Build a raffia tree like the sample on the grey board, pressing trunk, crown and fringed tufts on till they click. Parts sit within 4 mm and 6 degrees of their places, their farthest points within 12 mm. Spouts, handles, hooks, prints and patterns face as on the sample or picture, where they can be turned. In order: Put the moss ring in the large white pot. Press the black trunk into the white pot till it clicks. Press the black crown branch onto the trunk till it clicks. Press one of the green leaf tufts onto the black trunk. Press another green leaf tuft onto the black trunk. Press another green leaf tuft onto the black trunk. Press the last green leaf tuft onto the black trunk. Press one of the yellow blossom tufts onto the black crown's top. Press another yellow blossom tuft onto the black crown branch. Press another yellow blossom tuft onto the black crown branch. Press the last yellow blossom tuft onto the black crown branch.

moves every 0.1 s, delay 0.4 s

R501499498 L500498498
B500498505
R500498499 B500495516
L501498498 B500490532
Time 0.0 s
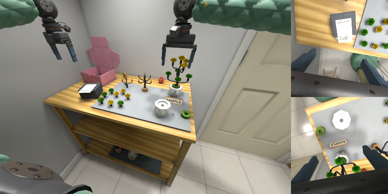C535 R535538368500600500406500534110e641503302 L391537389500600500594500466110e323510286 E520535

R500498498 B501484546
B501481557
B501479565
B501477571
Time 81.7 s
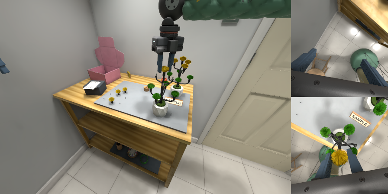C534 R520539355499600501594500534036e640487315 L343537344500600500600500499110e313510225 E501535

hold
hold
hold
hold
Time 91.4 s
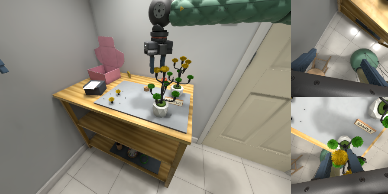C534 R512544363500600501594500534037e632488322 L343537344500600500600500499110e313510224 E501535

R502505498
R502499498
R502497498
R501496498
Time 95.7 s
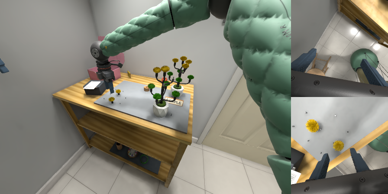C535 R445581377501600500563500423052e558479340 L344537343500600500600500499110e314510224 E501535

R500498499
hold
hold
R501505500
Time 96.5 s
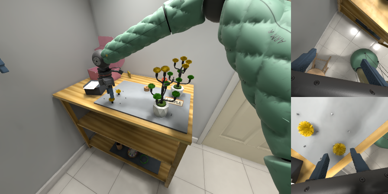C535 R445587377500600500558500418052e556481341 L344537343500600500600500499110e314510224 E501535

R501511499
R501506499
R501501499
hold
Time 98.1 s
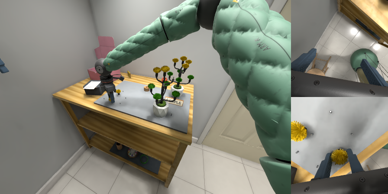C535 R445597377500600500558500418037e554485344 L344537343500600500600500499110e314510224 E501535

R537464482500492500500
R541465479499492500500
R542468479499492500500
R541470479500492500500e539488484
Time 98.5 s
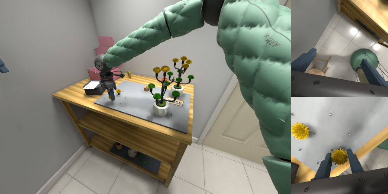C535 R447591376500600500560500420037e558482342 L344537343500600500600500499110e314510224 E501535

R542468478500491500500e541488481
R542469478499491499500
R544470478499492499500
R543470478500492500500
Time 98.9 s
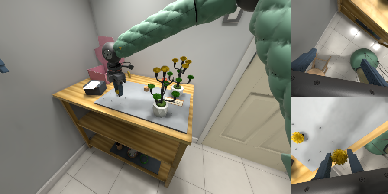C535 R463577368499600500569500427037e577474336 L344537343500600500600500499110e313510224 E501535

R544469478500492500500
R543470478500492500500
R543469478499492500500
R542470478499492499500e539501476
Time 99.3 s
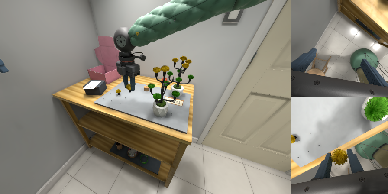C535 R481564359500600500577500437037e597469326 L344537343500600500600500499110e313510224 E501535

R542471479500492499500e537502474
R539472480500493500500e535505476
R531478484499494500500
R521484489499496499500
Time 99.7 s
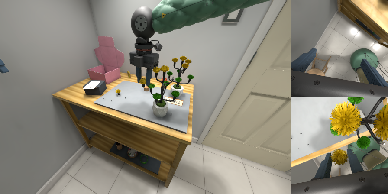C535 R499551350499600500585501447037e619468315 L344537344500600500600500499110e313510224 E501535

R510492495500498499500
R503497498
R501499499
hold
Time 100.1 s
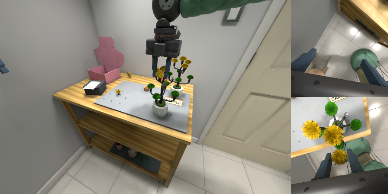C534 R515540342499600500590501456037e635470303 L343537344500600500600500499110e313510225 E501535

hold
hold
hold
R501499499
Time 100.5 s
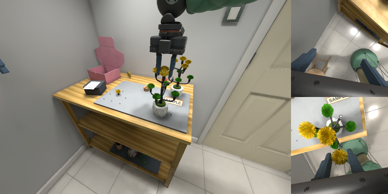C534 R517538341500600500591500458037e637470301 L343537344500600500600500499110e313510224 E501535

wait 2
R501504501
R501509503
R501511502
R501510500
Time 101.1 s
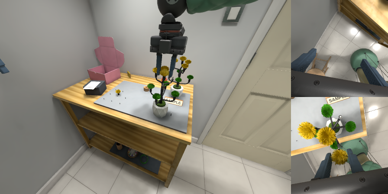C534 R518538341500600500591500458037e637470301 L343537344500600500600500499110e313510224 E501535

R501510499
R501509498
R501509499
R501510500
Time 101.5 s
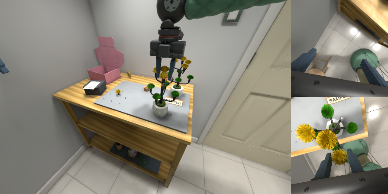C534 R518542342500600500591500458037e637472303 L343537344500600500600500499110e313510224 E501535

R501512500e496503506
R501515501e496503506
R501515501
hold
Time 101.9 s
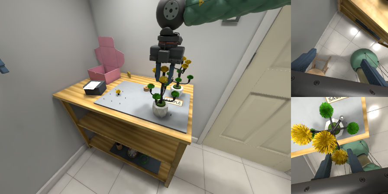C534 R518546342500600500591500458037e637473304 L343537344500600500600500499110e313510225 E501535

hold
hold
R501506500
R501499500
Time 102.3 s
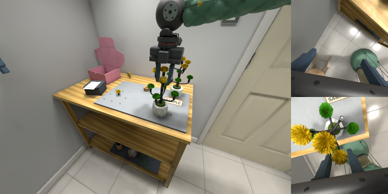C534 R518546343500600500591500458037e637472305 L343537344500600500600500499110e313510226 E501535

R501497499
R501497498
hold
hold
hold
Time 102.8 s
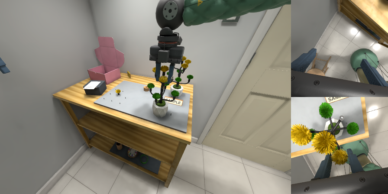C534 R518545343500600499591499458037e637472305 L343537344500600500600500499110e313510225 E501535

hold
R501497499500500501515
hold
R501498499
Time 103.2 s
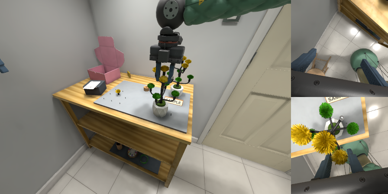C535 R518545342500600500591500458037e637472304 L343537344500600500600500499110e313510224 E501535

hold
hold
hold
hold
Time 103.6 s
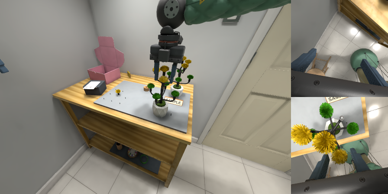C534 R518545342500600499591500458052e637472304 L343537344500600500600500499110e313510224 E501535

hold
R501491499
R500481499
R496473501500501500500
R488472503500502500500e483486502
R472483510500503500500e467483513
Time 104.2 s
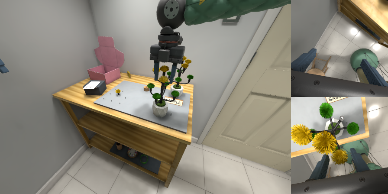C534 R518545342499600499591500458052e637473304 L343537344500600500600500499110e313510224 E501535

R457497515500504500500
R451509518500504500500
R452516518501504500500
R454520519501504501500
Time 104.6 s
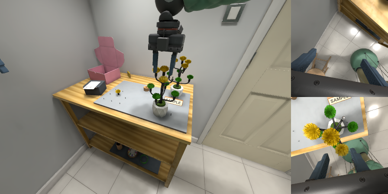C534 R515536343499600500590500456052e634469303 L343537344500600500600500499110e312510224 E501535

R455521520500503501500e448502530
R458521524500503501500
R459522528501503500500
R463522532501503500500
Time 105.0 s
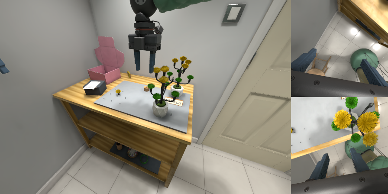C535 R495538351500600499587500451052e615464313 L343537344500600500600500499110e313510224 E501535

R466522535501503501500
R469522539500504501500
R473521541500504501500
R476522542501503500500
